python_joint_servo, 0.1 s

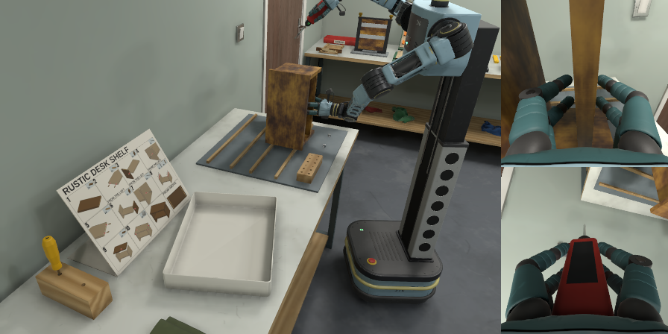R joints 106 105 -83 127 78 -68 -62, 463 -440 510, 74 -6 -67, 8 100 0, 35, tips 19 -27 129, 19 24 129, -19 25 130, -19 -24 130. L joints 57 -3 -127 67 -40 -73 -140, 516 -115 186, 92 -40 0, -40 -91 -6, 33, tips 19 24 131, 19 -25 131, -19 -24 131, -19 24 131. Torso joints 868. Base. Camera 711 1585 869, 2 -86 -52, -100 -3 1
right.servo_j([1.848, 1.840, -1.442, 2.213, 1.368, -1.179, -1.078])
right.gripper.move(0.035)
right.move_thumb(0.019, -0.027, 0.129)
right.move_index(0.019, 0.024, 0.129)
right.move_middle(-0.019, 0.025, 0.130)
right.move_ring(-0.019, -0.024, 0.130)
left.servo_j([0.994, -0.057, -2.217, 1.169, -0.699, -1.275, -2.445])
left.gripper.move(0.033)
left.move_thumb(0.019, 0.024, 0.131)
left.move_index(0.019, -0.025, 0.131)
left.move_middle(-0.019, -0.024, 0.131)
left.move_ring(-0.019, 0.024, 0.131)
torso.move(0.868)
base.move(0.000, 0.000, 0.000)

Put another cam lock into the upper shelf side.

right.servo_j([1.850, 1.839, -1.439, 2.214, 1.370, -1.184, -1.077])
right.gripper.move(0.020)
right.move_thumb(0.019, 0.004, 0.115)
right.move_index(0.019, -0.020, 0.101)
right.move_middle(-0.019, -0.020, 0.102)
right.move_ring(-0.018, 0.020, 0.102)
left.servo_j([0.985, 0.036, -2.252, 1.391, -0.739, -1.427, -2.509])
left.gripper.move(0.032)
left.move_index(0.019, -0.024, 0.131)
left.move_middle(-0.019, -0.025, 0.131)
left.move_ring(-0.019, 0.025, 0.131)
